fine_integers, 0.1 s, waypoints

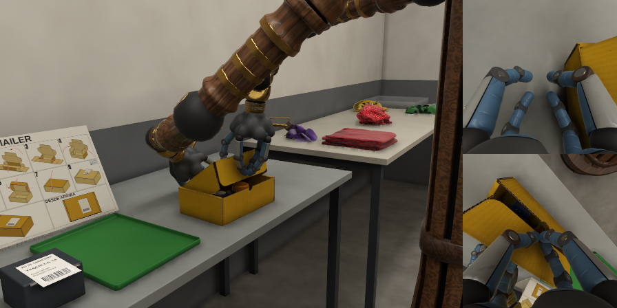R 508 3 921, 16 -1 -99, 5 100 0, 5, tips 0 -13 179, 11 0 179, 0 12 180, -90 -1 179. L 732 -69 824, -4 -73 -68, -73 -44 52, 44, tips 0 32 179, 32 0 179, 0 -32 179, -32 0 179. Base. Camera -190 1010 1255, 58 -78 -23, -80 -60 -2
50750,276,92071,760,29826,-32,548,0,-1260,17883,1148,-15,17940,21,1248,17952,-9032,-76,17866,73162,-6929,82363,21467,-9540,3660,4389,0,3154,17872,3207,-17,17885,-29,-3195,17887,-3156,12,17898,0,0,0

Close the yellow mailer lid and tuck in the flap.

50640,219,91640,759,29870,-52,358,0,-1262,17933,711,11,17728,9,1181,17923,-8832,24,18066,73208,-6966,82334,21516,-9448,3707,4407,0,3136,17857,3283,-35,17797,-29,-3244,17900,-3225,28,17805,-29,-42,0
